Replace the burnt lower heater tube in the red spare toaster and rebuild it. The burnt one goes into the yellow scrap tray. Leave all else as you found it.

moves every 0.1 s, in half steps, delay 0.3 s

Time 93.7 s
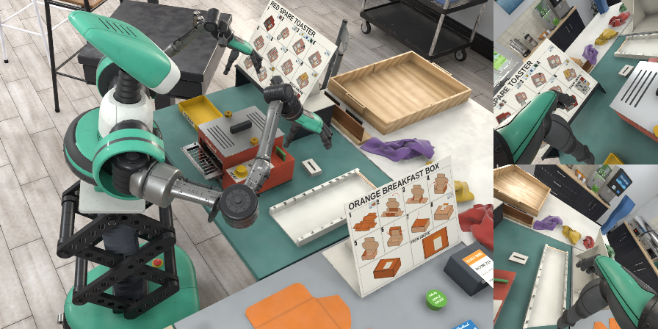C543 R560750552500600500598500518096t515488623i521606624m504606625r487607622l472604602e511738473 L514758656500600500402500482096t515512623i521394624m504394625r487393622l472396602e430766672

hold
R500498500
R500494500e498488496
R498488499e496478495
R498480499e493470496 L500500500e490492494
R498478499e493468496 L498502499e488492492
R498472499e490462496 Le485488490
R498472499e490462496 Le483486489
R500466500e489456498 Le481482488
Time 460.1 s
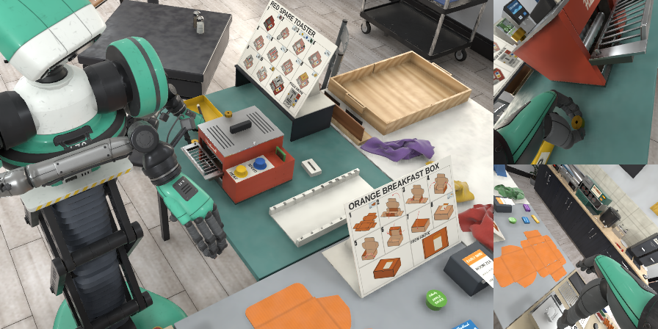C543 R489697419500600499582500443096t515488623i521606624m504606625r487607622l472604602e388664406 L472823633500600500401500514020t515471624i523436625m506436626r490460560l479460554e437752561

L517422485500488500500r499499498l500499499e514518459
L526406478498480499500e525522450
L531398474497476501500t501486496i499507498m500508497l500499499e534520451
L532394473499474502500t501485496i499508498r500499499e534514455
L534394472499472502500t501484496e529510462
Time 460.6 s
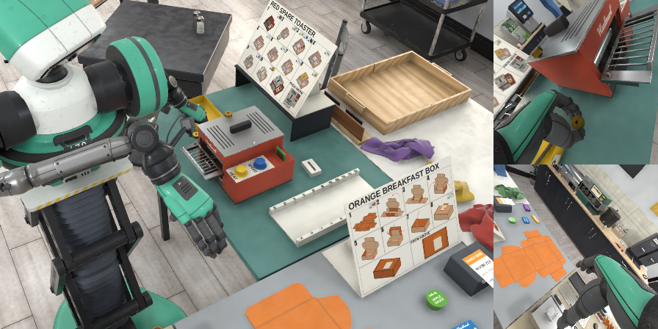C543 R489696420500600499582500443096t515488623i521606624m504606625r487607622l472604602e388664406 L474810631500600501400500508020t515471624i523436625m506436626r490458557l478459552e437754557

L535398470499472502500m499509497e528508468
L538406467498472499500r500499500e531506470
L541422465498470499500
L545446463500466500500e543504454
L549466460499462502500e554502442
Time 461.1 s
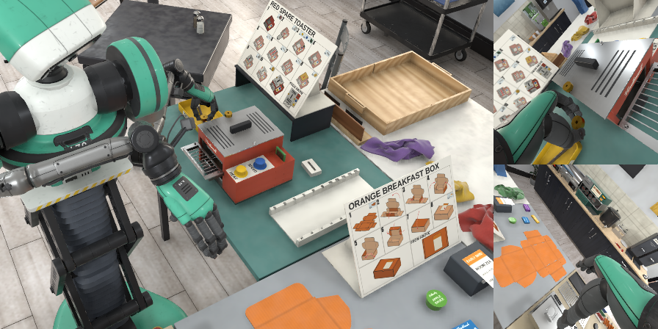C543 R489697420500600499582500443096t515488623i521606624m504606625r487607622l472604602e388664406 L482785624499600501401499485020t515471625i524437625m506436626r490457556l478458551e445757545

L550478459500460500500e552498434
L550482459500460500500e543494433
L550484456500460500500e545490429
L549484457500460500500e560480424
L547486459500460500500e564472422
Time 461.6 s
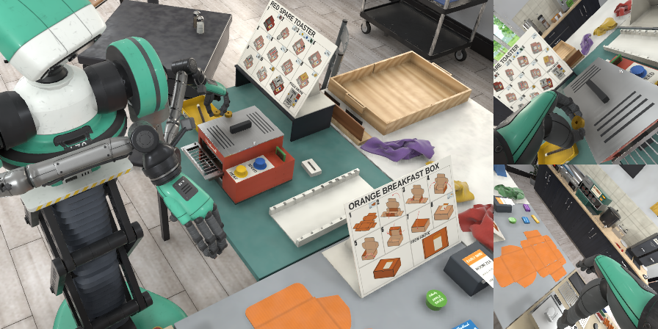C543 R489697419500600499582500443096t515488623i521606624m504606625r487607622l472604602e388664406 L493774614500600500411500454020t515471625i524437625m506436626r490457556l478458551e456758533

L549488460500462500500e563462419
L552492455500462500500e562450414
L553496453500460500500e563438409
L553504453499460502500e565422406
L550508456501460503500e564410411
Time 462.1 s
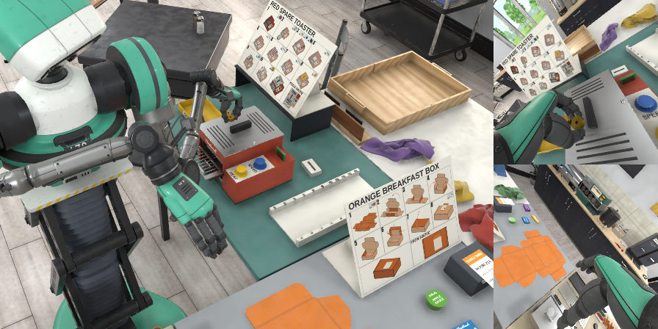C543 R489697419500600499582500443096t515488623i521606624m504606625r487607622l472604602e388664406 L505770604500600500432500427020t515471625i524437625m506436626r490457556l478458551e470753514

L550512456502460501500e553404420
L549516457502462501500e545404434
L547516459500462500500e538410448
L538512470500472500500e523436467
L521508482
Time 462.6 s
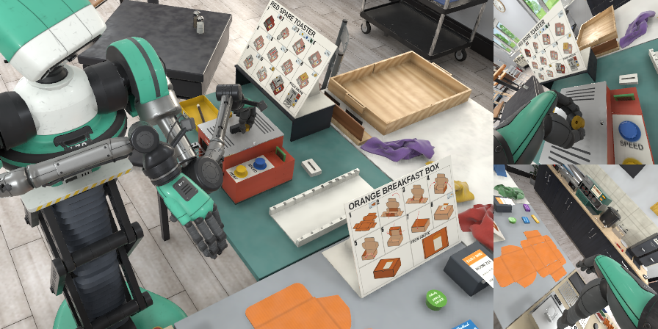C543 R489697419500600499582500443096t515488623i521606624m504606625r487607622l472604602e388664406 L518772593500600500462500408020t515471625i524437625m506436626r490457556l478458551e485733492

hold
L500502500499500502500t500489497i499505499m500506498
hold
L500498500m500507497
L498500499
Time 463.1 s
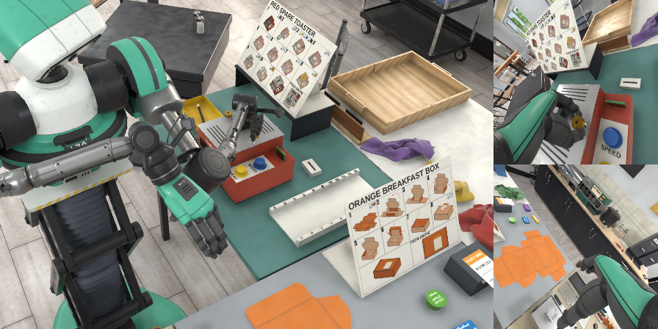C543 R489697419500600499582500443096t515488623i521606624m504606625r487607622l472604602e388664406 L524774587500600500476500403020t515471625i524437625m506436626r490457556l478458551e490720484

L499508497e502496497
L501518498e505492496
L501518498e509486496
L500512500e510484499
L500508500e506490499
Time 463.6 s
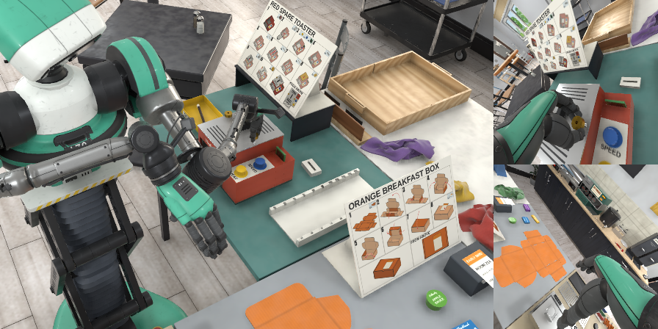C543 R489697419500600499582500443096t515488623i521606624m504606625r487607622l472604602e388664406 L524775587500600500477499403020t514472625i523437626m506436626r490457556l478458551e490720484

L500508500
hold
hold
Lt501486496i499505498
hold
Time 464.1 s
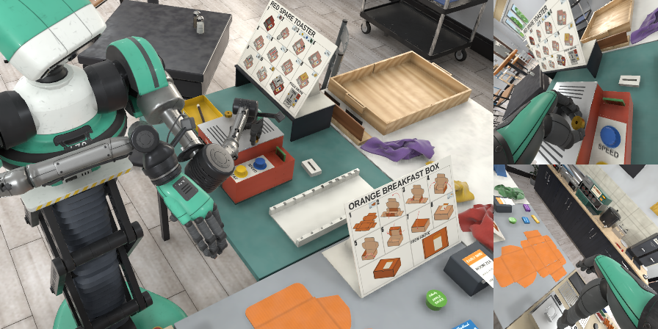C543 R489697420500600499582500443096t515488623i521606624m504606625r487607622l472604602e388664406 L524778587500600500477500403020t514472625i523437626m506436626r490457556l478458551e492717484

hold
L500504500
L500506500500506500500
L501508498500540500500e479538508
L500508500500576500500t501484495i500507498m500508497e467566522
L500506500500602500500e475578543
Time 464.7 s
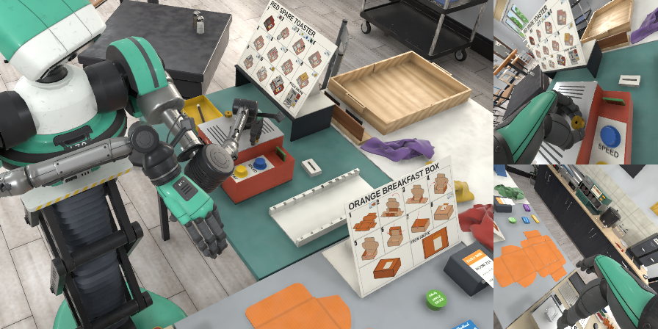C543 R489697419500600499582500443096t515488623i521606624m504606625r487607622l472604602e388664406 L524779587500600500476500403020t514471624i523437625m506436626r490457556l478458551e492717484

L500506500500612500500t501485497i499506499m500507498e477586566
L501506503499588497500t500494499i499502499m500503499
L499504502499546497500t500501500i499499500m499500500
Li500498500m500499500
Lt500501500i500498500m500498500
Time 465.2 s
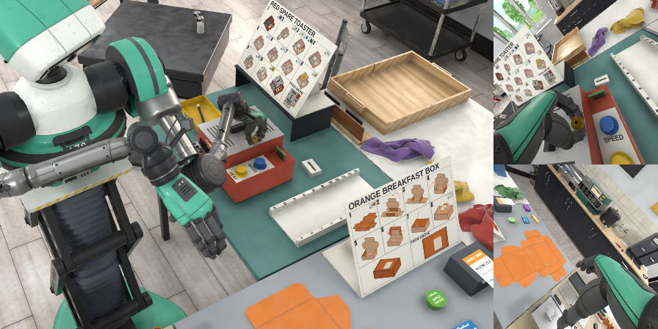C543 R489697419500600499582500443096t515488623i521606624m504606625r487607622l472604602e388664406 L524779587499600500424499434020t515472624i524438625m506437625r490457556l478458551e487732491

Lt500501500i500497500m500497500
Lt500503500i500496500m500496500
Lt500504500i500495500m500495500r500502503l500502504
Lt500503500r500501503l500501503
Lt500501500r500502507l501502506
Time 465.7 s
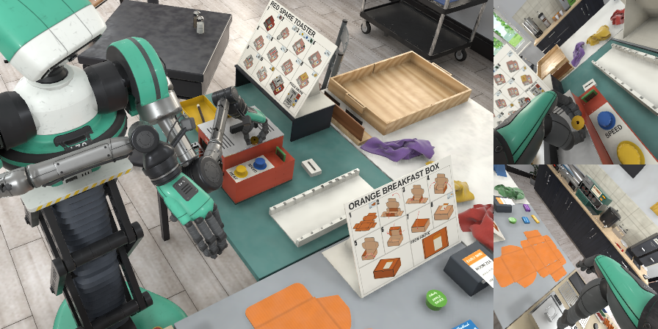C543 R490697419500600499582500443096t515488623i521606624m504606625r487607622l472604602e388664406 L524780587500600500413500451025t515474625i523435625m506434625r490457556l478458551e485737496

Lr500500504l501500503
Lr500500502l500500503
Lr500500502l500500502
hold
Lr500500502
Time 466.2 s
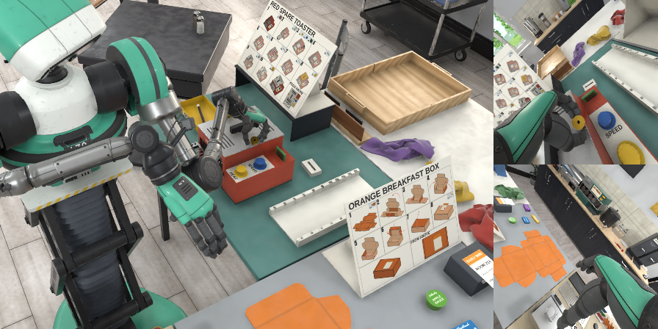C543 R489697420500600499582500443096t515488623i521606624m504606625r487607622l472604602e388664406 L524779587500600500413500451033t514478625i523430625m506429625r490459562l479460557e485737496

Lr500500502l500500501
L500500500500490500500i500499500
L502500501500458500500r500501501
L502500501500426500500r500501501e531424444
L501498498500410500500
L501498498501406503500
L500500500501406503500
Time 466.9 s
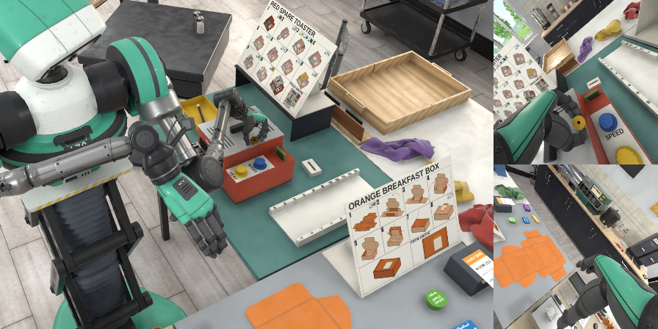C543 R489696420500600499582500443096t515488623i521606624m504606625r487607622l472604602e388664406 L524780587500600500423500436034t515477625i523429625m506429625r490459566l478460559e486734494

L501498503501418503500
L502498501502450501500
hold
hold
hold
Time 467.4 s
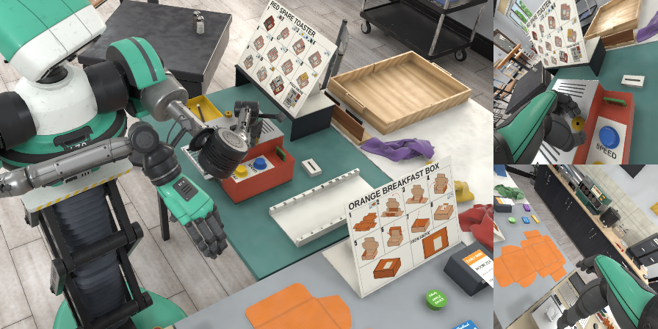C543 R489697419500600499582500443096t515488623i521606624m504606625r487607622l472604602e388664406 L524780587500600499487499401034t515477625i523429625m506429625r490460566l478460559e500706485

hold
hold
L491500518
L483500534
L480500539
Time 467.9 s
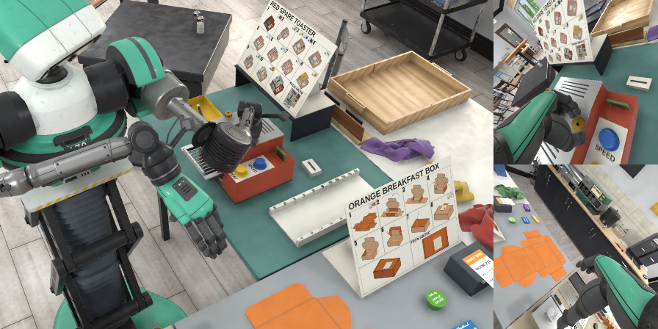C543 R489697419500600499582500443096t515488623i521606624m504606625r487607622l472604602e388664406 L524780587500600500490500400034t515477625i523429625m506429625r490460566l478460559e502702486

L487500532
L496500528t501494499
L510498525t502492499
L520498520t503491499
L530498512t506491499
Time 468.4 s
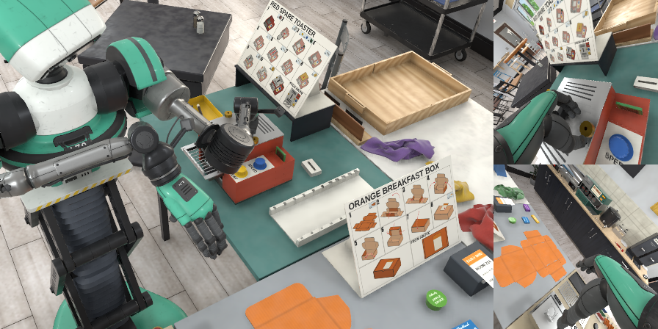C543 R489697419500600499582500443096t515488623i521606624m504606625r487607622l472604602e388664406 L521780593500600500490500400039t513483625i523429625m506429625r490460566l478460559e504706490

L535500501t509491499m500498500
L537502490t512495499
L530504479t511502501
L517502473t508508502
L503500473t503508502
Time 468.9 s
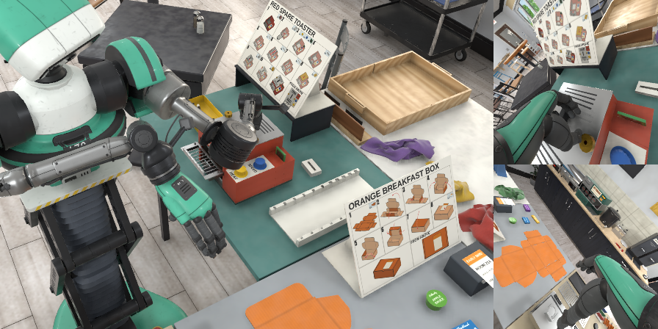C543 R489696420500600499582500443096t515488623i521606624m504606625r487607622l472604602e388664406 L526779597500600500490500400025t511469622i523429625m506429625r490460566l478460559e506706493

L489498476t499507501
L479500484t495504501
L474500493t494502500
L472500503t494500500
L472498511t493498499
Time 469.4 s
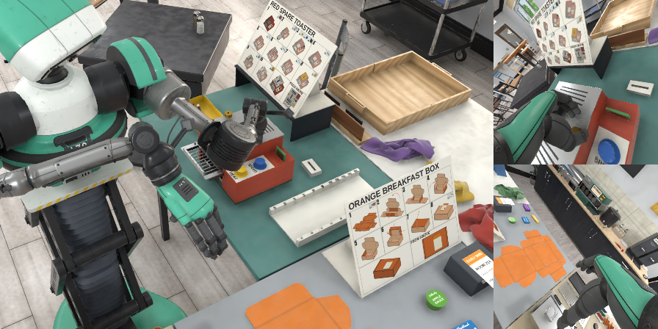C543 R489697419500600499582500443096t515488623i521606624m504606625r487607622l472604602e388664406 L528780591500600500490500400033t521477624i523429625m506428625r490460566l478460559e505703490

L476498518
L484498525t494493499
L496500528t497492499
L509500527t499491499
L520500520t502494500
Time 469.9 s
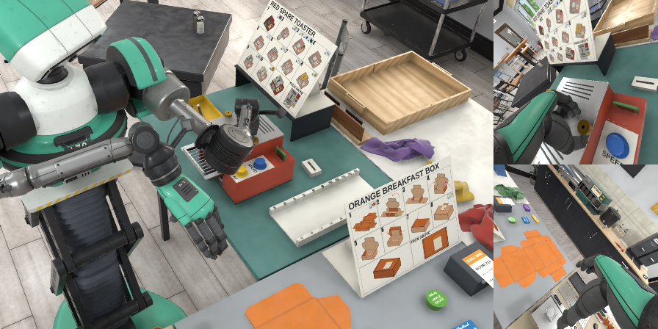C543 R489697419500600499582500443096t515488623i521606624m504606625r487607622l472604602e388664406 L522780592500600500490500400040t514483624i523429625m506428625r490460566l478460559e503705488

L529500511t504495500
L531500501t507496501
L533500490t509499501m500498501
L527502479t510504501
L519504474t509509502
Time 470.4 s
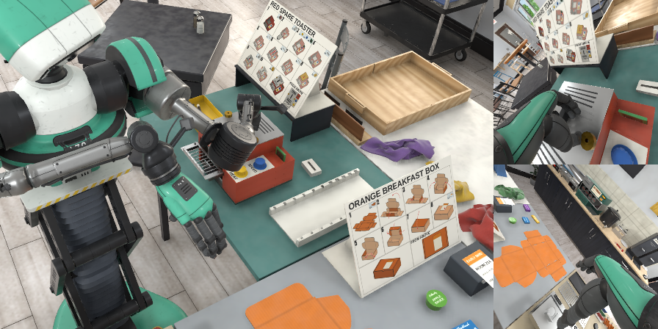C543 R489696419500600499582500443096t515488623i521606624m504606625r487607622l472604602e388664406 L524780597500600500490500400028t507472623i523429625m506429625r490460566l478460559e506707493

L505504470t506512502m500501500
L491502473t502512502
L479498482t498506501
L474498493t496502500
L472500503t495499500
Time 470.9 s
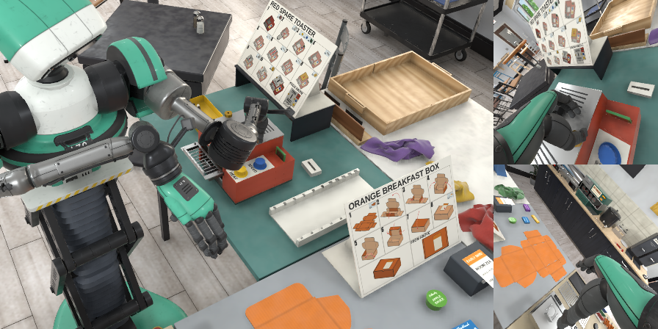C543 R490697419500600499582500443096t515488623i521606624m504606625r487607622l472604602e388664406 L529780592500600500490500400032t520476624i523429625m506428626r490460566l478460559e505704491

L472500511t495497499
L478500519t495495499
L484500525t495493499
L496498528t497491499
L507498526t500490499
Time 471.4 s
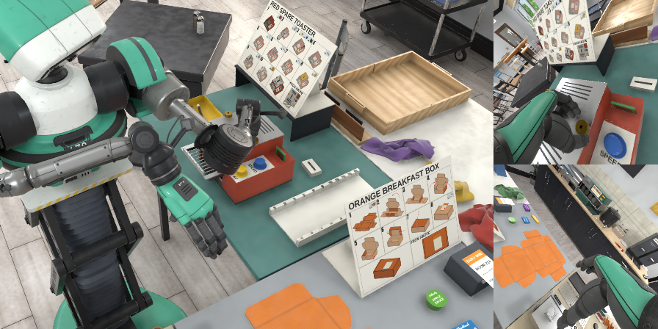C543 R489697419500600499582500443096t515488623i521606624m504606625r487607622l472604602e388664406 L523780591500600500490500400040t517484625i523429625m506429626r490460566l478460559e503705488

L520500520t503490499
L529502511t504494499
L533500500t507496499m500498500
L535500489t508500500
L527502479t508505502
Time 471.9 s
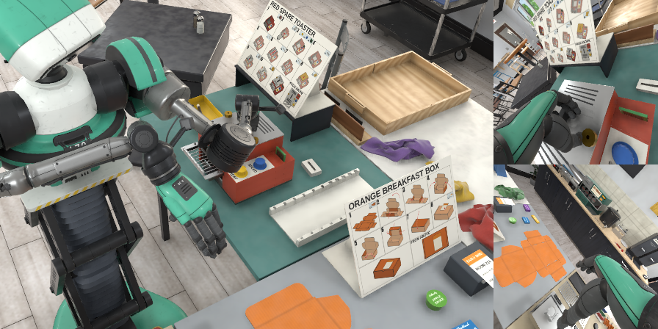C543 R489696420500600499582500443096t515488623i521606624m504606625r487607622l472604602e388664406 L523780596500600500490500400030t508475623i523429625m506431625r490460566l478460559e505707492

L516504475t507509503
L503502473t504511503
L489502472t501512502
L478500472t498507501
L473500468t496505500
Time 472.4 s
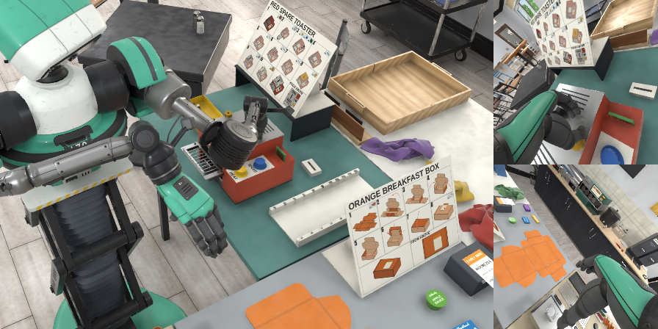C543 R490697420500600499582500443096t515488623i521606624m504606625r487607622l472604602e388664406 L529780594500600500490500400027t519471623i523429625m506428625r490460566l478460559e506705492

L482498479t496500500
Lt497498500
L500500500
hold
hold
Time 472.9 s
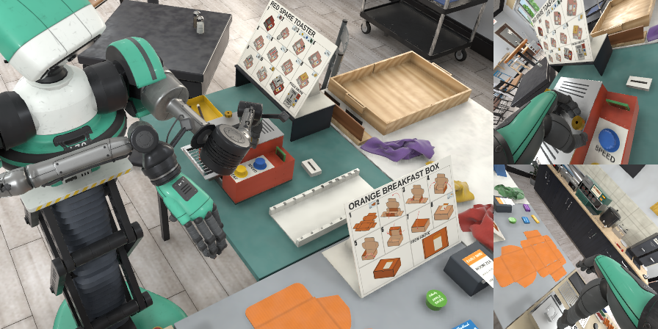C543 R489696419500600499582500443096t515488623i521606624m504606625r487607622l472604602e388664406 L524780587500600500490500400037t516480625i523429625m506428625r490460566l478460559e501703486

L489498517
L482498531
L481498538
L487498532
L496498528t500493499
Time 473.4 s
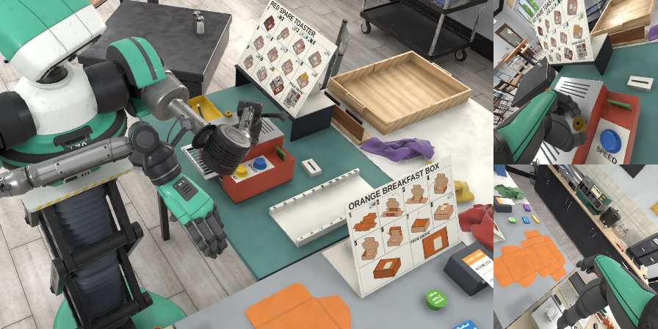C543 R489697419500600499582500443096t515488623i521606624m504606625r487607622l472604602e388664406 L523780589500600500491500400035t515479625i523429625m506428625r490460566l478460559e502704486

L507500526t501491498
L520500520t503490498
L530498512t505490499
L535498501t508492499
L537500490t511497500e507480500
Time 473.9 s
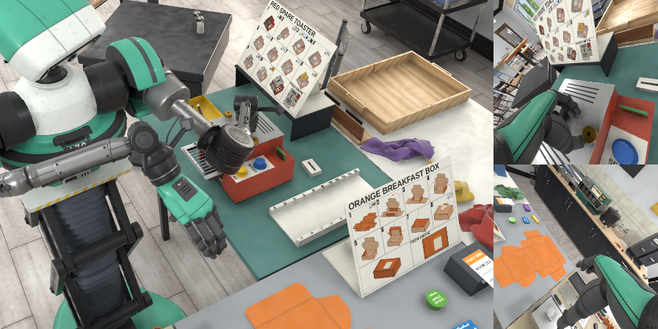C543 R489697419500600499582500443096t515488623i521606624m504606625r487607622l472604602e388664406 L522780596500600500490499400037t510481624i523429625m506430625r490460566l478460559e504708491

L527504479t510503501
L517502473t507507502
L501500472t502506502
L491498477t498506501
L478498486t496504501
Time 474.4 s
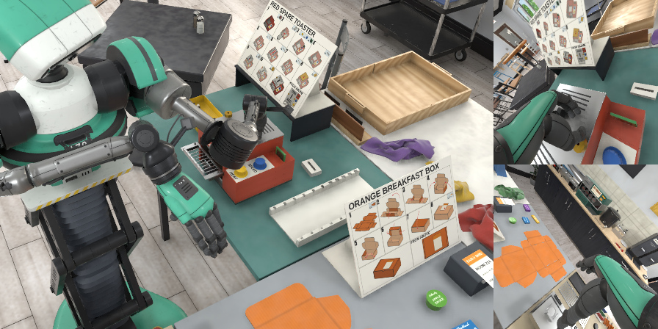C543 R490696420500600499582500443096t515488623i521606624m504606625r487607622l472604602e388664406 L529780595500600500490500400027t519471623i523429625m506429625r490460566l478460559e506705493

L474500493t494502500
L473500502t494501500
L472500511t493499500
L475498520t492497499
L483498527t494494499
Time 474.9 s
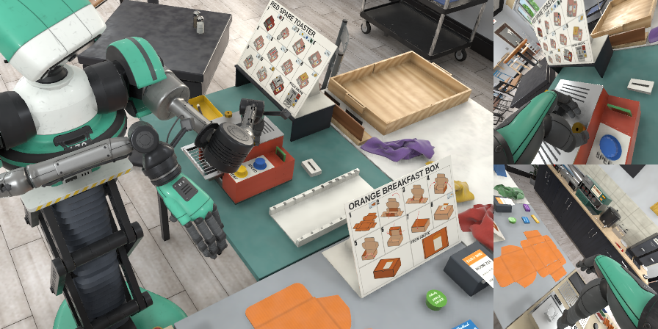C543 R489697419500600499582500443096t515488623i521606624m504606625r487607622l472604602e388664406 L525780590500600500490500400036t520480625i523429625m506429625r490460566l478460559e503704488

L495498530t496492499
L507500526t500491499
L520500517t502494499
L528500508t504495500
L532500499t506498500
